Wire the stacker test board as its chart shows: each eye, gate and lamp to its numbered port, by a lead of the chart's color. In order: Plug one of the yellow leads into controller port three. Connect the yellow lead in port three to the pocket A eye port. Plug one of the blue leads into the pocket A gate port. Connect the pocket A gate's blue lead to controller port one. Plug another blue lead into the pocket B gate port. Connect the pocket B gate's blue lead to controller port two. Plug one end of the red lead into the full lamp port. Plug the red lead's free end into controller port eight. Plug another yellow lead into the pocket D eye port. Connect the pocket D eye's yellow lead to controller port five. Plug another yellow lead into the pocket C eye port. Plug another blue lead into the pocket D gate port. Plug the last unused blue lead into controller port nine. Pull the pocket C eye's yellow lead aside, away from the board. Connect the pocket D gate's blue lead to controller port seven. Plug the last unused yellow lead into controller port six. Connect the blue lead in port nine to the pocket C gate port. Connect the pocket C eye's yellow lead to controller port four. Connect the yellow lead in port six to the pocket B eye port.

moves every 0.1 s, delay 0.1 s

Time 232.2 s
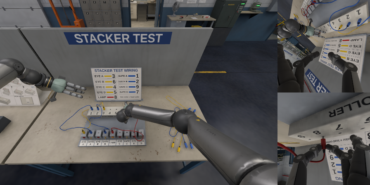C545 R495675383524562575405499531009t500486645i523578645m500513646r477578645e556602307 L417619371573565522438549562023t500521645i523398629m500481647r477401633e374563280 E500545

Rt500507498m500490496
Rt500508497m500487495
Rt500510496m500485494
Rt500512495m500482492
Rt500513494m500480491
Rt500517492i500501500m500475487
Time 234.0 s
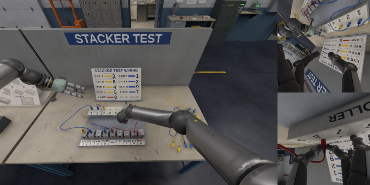C545 R494678384523561576405498531006t500488644i523578645m500512646r477578645e553602308 L417619372573565522438549562023t500521645i523398629m500481647r477401633e374563282 E500545

hold
R502503500t500520490i500502499m500469482r500502499
R501499499t500509496i500508496m500483492r500512494
R501499499t500496500i500516492m500501499r500516491
Rt500492501i500518489m500508501r500521486
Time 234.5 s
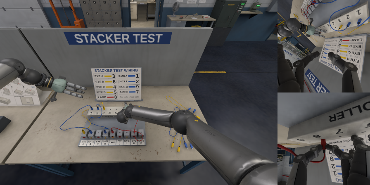C545 R494678383523562575405499531007t500487644i523582643m500512646r477584643e554602307 L417620372573565522438549562023t500521645i523398629m500481647r477401633e374563281 E500545

Rt500491501i500513491m500509501
Rt500492501i500507495m500508501r500508493
R501498498t500495501i500506495m500503501r500504496
R501498497499500501500
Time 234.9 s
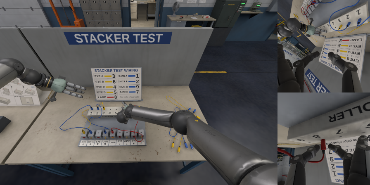C545 R494678383524562575405499531025t500478645i523597634m500520646r477600631e554602307 L417619371573565522438549562023t500521645i523398629m500481647r477401633e374563280 E500545

R498498488496500502500i500505495m500499500
R495497479492500502500
R493491473488500504500t500501500
R493485473485500505500e501515489
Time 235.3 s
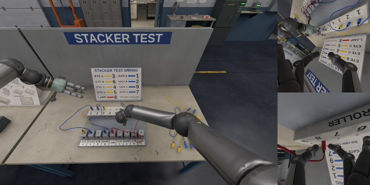C545 R493677376522569569405499531025t500477645i523601630m500520647r477602629e556604305 L417619371573565522438549562023t500521645i523398629m500481647r477401633e374563280 E500545

R496477480485500504500
R497471488486500504500i500501500
R500466494493498506500t500501500
R501462498500495509500
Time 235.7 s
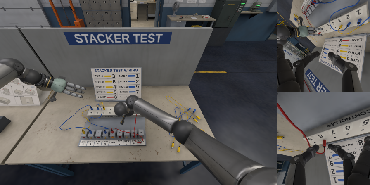C545 R491664369514583554404496529024t500478645i523603629m500520647r477602629e557613299 L417619371573565522438549562023t500521645i523398629m500481647r477401633e374563280 E500545

R503463500505492511500
R504468500506491513500
R504470500506491514500
R504470500506491514500
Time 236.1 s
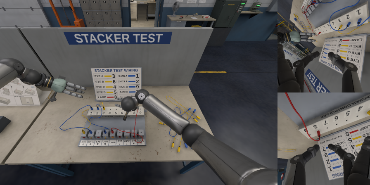C545 R491650370491579561404477516023t500479645i523603629m500520647r477602629e570614298 L417619372573565522438549562023t500521645i523398629m500481647r477401633e374563280 E500545

R503471499506490513500
R503471500506490514500e544486503
R503472500506491514500
R504474500506492512500
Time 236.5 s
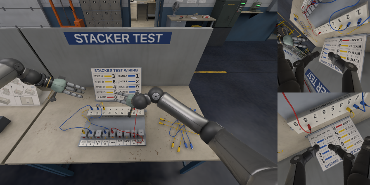C545 R492639370470571564408460502023t500479645i523603629m500520647r477602629e584611298 L417619371573565522438549562023t500521645i523398629m500481647r477401633e374563280 E500545

R504477499505493510500
R504482499503495507500
R503489499502497504500
hold
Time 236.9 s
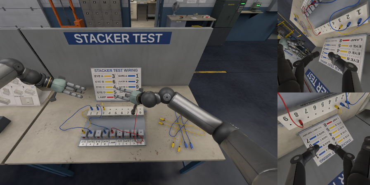C545 R492630370456562564415449491023t500479645i523603629m500520647r477602629e595609296 L417619372573565522438549562023t500521645i523398629m500481647r477401633e374563280 E500545

hold
hold
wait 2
R502499499
R502500499
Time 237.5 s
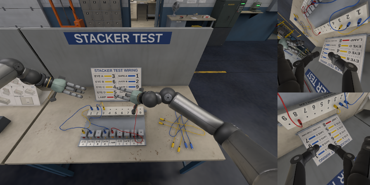C545 R492630370455562564415448490023t500479645i523603629m500520647r477602629e597608296 L417619372573565522438549562023t500521645i523398629m500481647r477401633e374563280 E500545

hold
hold
hold
B501503500
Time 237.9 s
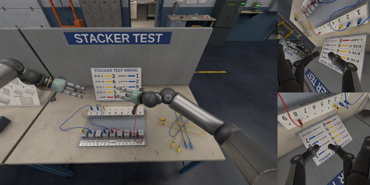C545 R493631370455562564415448490023t500479645i523603629m500520647r477602629e597609296 L417619372573565522438549562023t500521645i523398629m500481647r477401633e374563280 E500545

B506512500
B512524500
B517537500
B521546501
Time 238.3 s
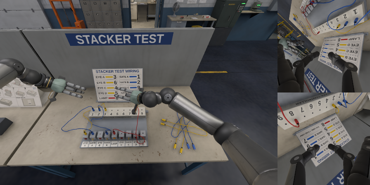C545 R492630370454562564415448490023t500479645i523603629m500520647r477602629e596609296 L416619372573565522438548562023t500521645i523398629m500481647r477401633e373563281 E500545

B525552501
B526554501
B525552500
B522547500
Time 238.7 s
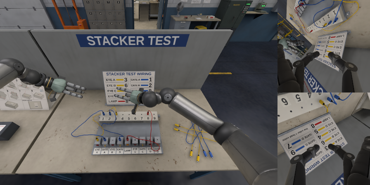C545 R493631370455562564415449490023t500479645i523603629m500520647r477602629e601608294 L417620372573564522439549562023t500521645i523398629m500481647r477401633e378563278 E500545

B518539500
B514530500
B508517501
hold
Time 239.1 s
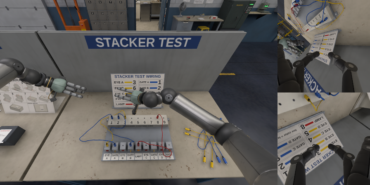C545 R494631369455562564415449490023t500479645i523603629m500520647r477602629e599608294 L418620371573564521439549562023t500521645i523398629m500481647r477401633e376562279 E500545

hold
hold
hold
hold
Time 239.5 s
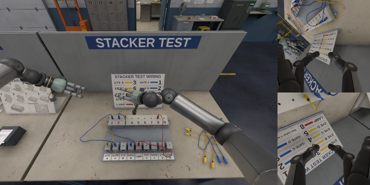C545 R492630370455562564415448490023t500479645i523603629m500520647r477602629e596609296 L417619372573565522438549562023t500521645i523398629m500481647r477401633e373563280 E500545

hold
hold
hold
hold
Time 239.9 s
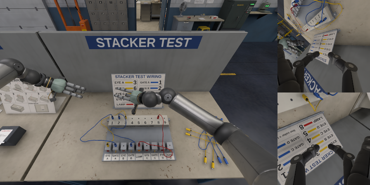C545 R493631370455562564415448490023t500479645i523603629m500520647r477602629e597609295 L417620371573565522438549562023t500521645i523398629m500481647r477401633e375563280 E500545

hold
R512502495497502503500
R522505492494504506500
R531507489492506508500
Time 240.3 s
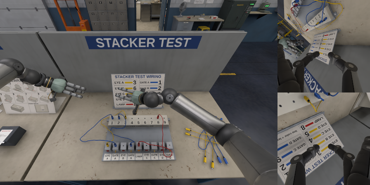C545 R496631369454563563416446494023t500479645i523603629m500520647r477602629e598609295 L417619372573565522438549562023t500521645i523398629m500481647r477401633e374563280 E500545

R535508488490508510500
R537510487488509511500
R537510486488509511500
R537510487488509510500
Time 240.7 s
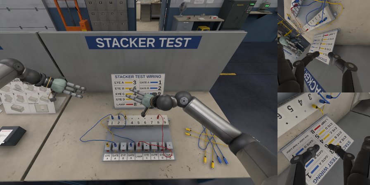C545 R512636363452566558428433516023t500479645i523603629m500520647r477602629e611611283 L417619372573565522438549562023t500521645i523398629m500481647r477401633e374563280 E500545

R536510488488509510500
R537511488488509510500
R537511487488509509500
R537510487487510509500
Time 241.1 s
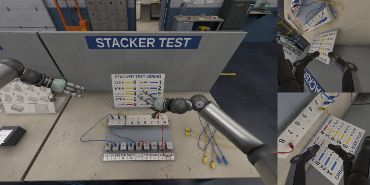C545 R526641359450568553439428535023t500479645i523603629m500520647r477602629e619610275 L417619372573565522438549562023t500521645i523398629m500481647r477401633e374563280 E500545

R538510487487510509500
R537510487488510509500
R537510488488510509500
R536510488487510508500e519485483
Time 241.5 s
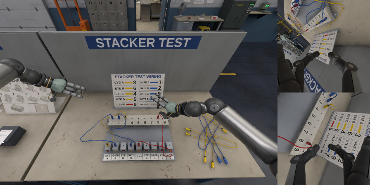C545 R542646353448571547457430557023t500479645i523603629m500520647r477602629e629606265 L417619372573565522438549562023t500521645i523398629m500481647r477401633e374563280 E500545

R536510488487510508500
R537511487487510508500
R537511487487510507500
R537510487487510507500
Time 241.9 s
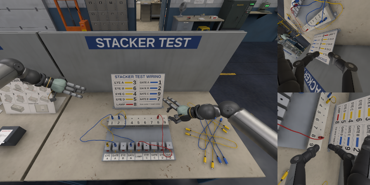C545 R557651348446573541475439575023t500479645i523603629m500520647r477602629e637600257 L417619372573565522438549562023t500521645i523398629m500481647r477401633e374563280 E500545

R537510487487511507500
R537511488486511506500
R536511488486510506500
R535510488487510506500
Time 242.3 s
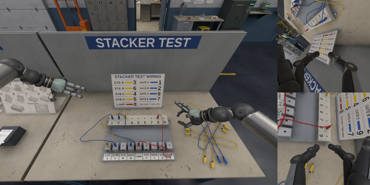C545 R573656343444576534494455589023t500479645i523603629m500520647r477602629e642593250 L416619372573565522438549562023t500521645i523398629m500481647r477401633e374563281 E500545

R536510488487511506500
R536511487487511505500
R536513487486511505500
R531519489486511504500
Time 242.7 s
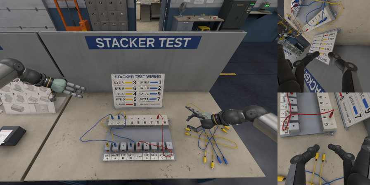C545 R591662338442577527514477596023t500479645i523603629m500520647r477602629e645588246 L417619372573565522438549562023t500521645i523398629m500481647r477401633e374563281 E500545

R524526491486511504500
R515532494487511504500
R507534497488510503500
R502531497491507502500
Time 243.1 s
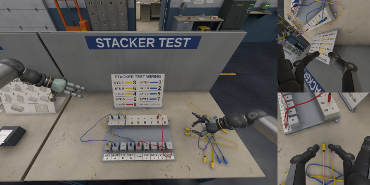C545 R598676335441578520531498595023t500479645i523603629m500520647r477602629e641594250 L416619372573565522438549562023t500521645i523398629m500481647r477401633e373563281 E500545

R501523498495504501500
R500513498
hold
hold
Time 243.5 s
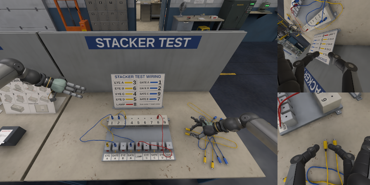C545 R598683335441579519534503594023t500479645i523603629m500520647r477602629e639598252 L416619372573565522438549562023t500521645i523398629m500481647r477401633e373563280 E500545

hold
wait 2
L500499499
R499499500
R499498500
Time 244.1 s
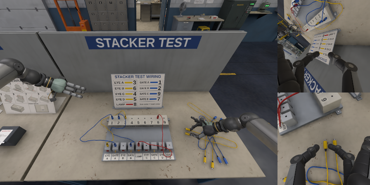C545 R598682335441579519534503594023t500479645i523603629m500520647r477602629e639598252 L416619372573565522438549562023t500521645i523398629m500481647r477401633e373563280 E500545

hold
hold
hold
R499511500
R498523501
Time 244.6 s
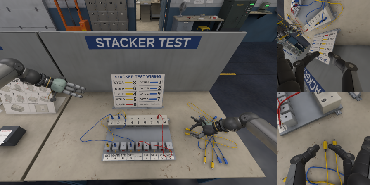C545 R597682335441579519534503594023t500479645i523603629m500520647r477602629e639598252 L416619372573565522438549562023t500521645i523398629m500481647r477401633e374563280 E500545

R498524501500501500500
R500520500
R500517499
R500514498
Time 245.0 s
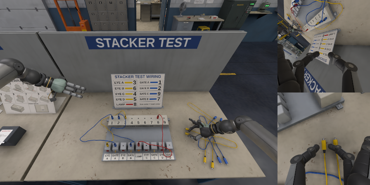C545 R597693336441579519534503594023t500479645i523603629m500520647r477602629e635603255 L416619372573565522438549562023t500521645i523398629m500481647r477401633e374563280 E500545

R500507498
R500505497
Rm500503501
hold
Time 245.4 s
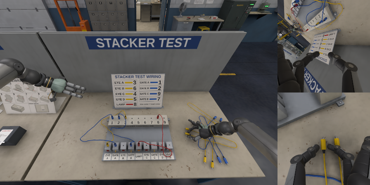C545 R597695337441578520535502594020t500479645i523603629m500517646r477602629e635604256 L416619372573565522438549562023t500521645i523398629m500481647r477401633e374563281 E500545

Rm500504502
hold
Rm500505502
hold
Rt500502500m500501501
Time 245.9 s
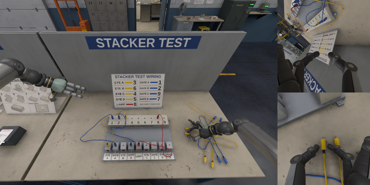C545 R597695337441578520535502594021t500479645i523603629m500518646r477602629e635604256 L417619372573565522438549562023t500521645i523398629m500481647r477401633e374563281 E500545

Rt500505500m500496500
hold
Rt500506500m500496500
Rt500506499m500496500
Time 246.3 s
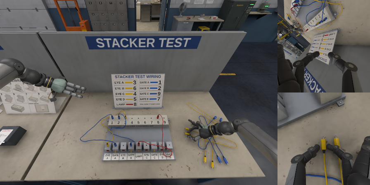C545 R597695337441578519534503594015t500481645i523603629m500514646r477602629e634604256 L417619372573565522438549562023t500521645i523398629m500481647r477401633e374563281 E500545

Rm500496500
R501504499500500499500t500506499m500495500
Rt500501500m500499500
Rt500507497i500499501m500491496r500498502
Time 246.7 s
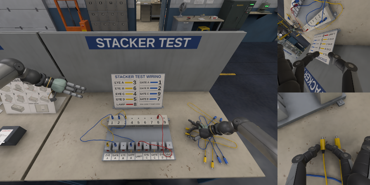C545 R597695337441579519534503594011t500482645i523603629m500511647r477603629e634604256 L417619372573565522438549562023t500521645i523398629m500481647r477401633e374563281 E500545

Rt500513494i500496504m500482491r500496504
Rt500518492i500493506m500476487r500494505
Ri500493506m500478488
Ri500494505r500494505
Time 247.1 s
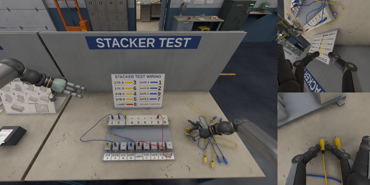C545 R597695337441579519534503594008t500483644i523598633m500509645r477602630e634604256 L417619372573565522438549562023t500521645i523398629m500481647r477401633e374563281 E500545

R500504498i500494505m500479489r500494505
Ri500494505r500494505
R500502498
R499495497501498500500
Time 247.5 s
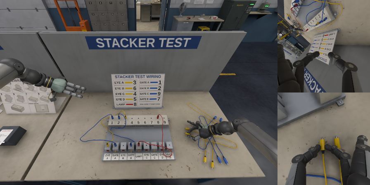C545 R597695337442579520535502594008t500484644i523592638m500509645r477601631e634604256 L417619372573565522438549562023t500521645i523398629m500481647r477401633e374563281 E500545

R497487496503497499500
R495481496506494498500r500494505
R493481495509490498500t500511496i500500499m500485493r500493505
R491483495512488497500t500507498m500492497
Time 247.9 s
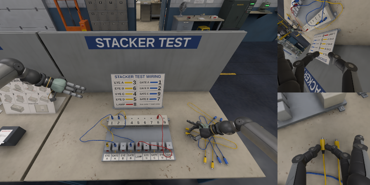C545 R595688335442578521525493596008t500484644i523588641m500509646r477594637e638600251 L416619372573565522438549562023t500521645i523398629m500481647r477401633e373563280 E500545

R491486495513488496500r500493504
R490488495514488496500m500491496r500493504
R489490494514488496500r500493504
R489490493513487495500r500493504
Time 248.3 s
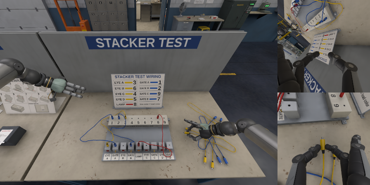C545 R591683333442577527507472596009t500484645i523584643m500510646r477585642e641596245 L416619372573565522438549562023t500521645i523398629m500481647r477401633e374563281 E500545

R488490493513487495500
R488490494514487495500
R488492493513488495500
R488492493513488494500
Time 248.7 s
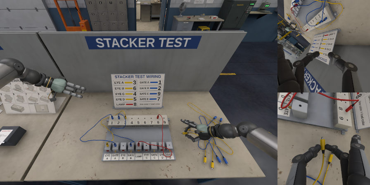C545 R586679331443576531487454588009t500484645i523583643m500510646r477581644e644592241 L416619372573565522438549562023t500521645i523398629m500481647r477401633e374563281 E500545

R487491493514488494500
R488491494514488494500
R488491493513488494500
R488492493513488494500
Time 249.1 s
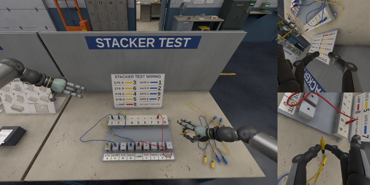C545 R580676329444574536467440573009t500484645i523583643m500510646r477581644e646588239 L416619372573565522438549562023t500521645i523398629m500481647r477401633e374563281 E500545

R487492493513488493500
R488492493513488493500
R488491493513488493500
R488492493513489492500
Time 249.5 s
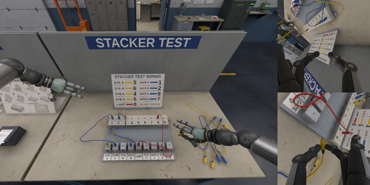C545 R576673326445573540451432555009t500484645i523583643m500510646r477581644e647585237 L416619372573565522438549562023t500521645i523398629m500481647r477401633e374563281 E500545

R488492493513489492500
R487492493513489493500
R487492493513489492500
R487493493513489492500
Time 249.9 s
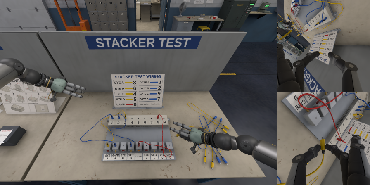C545 R569669324446571546434431529009t500484645i523583643m500510646r477581644e648581236 L416619372573565522438549562023t500521645i523398629m500481647r477401633e374563281 E500545

R487494493513489492500
R487495492512489491500
R487495492512489490500
R486496492513489491500
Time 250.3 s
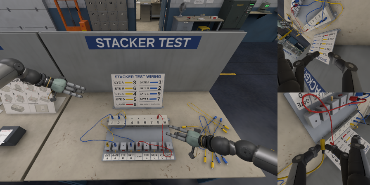C545 R564667321448569550422438504009t500484645i523583643m500510646r477581644e648581235 L416619372573565522438549562023t500521645i523398629m500481647r477401633e374563281 E500545

R486497492512489491500
R486498492512489490500
R486498493513490490500
R486499492512490490500
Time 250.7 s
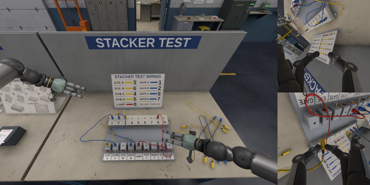C545 R558666319449567554415449483009t500484645i523583643m500510646r477581644e648583233 L416619372573565522438549562023t500521645i523398629m500481647r477401633e374563281 E500545

R486500492512490490500
R486500492512490490500
R486501491512490489500
R487501492512490489500
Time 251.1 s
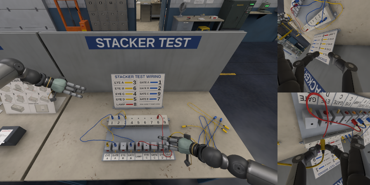C545 R552666316451564559413468462009t500484645i523583643m500510646r477581644e646588231 L416619372573565522438549562023t500521645i523398629m500481647r477401633e374563281 E500545

R487503492512490489500
R487505492511491489500
R486507491510491490500
R488509492508493492500
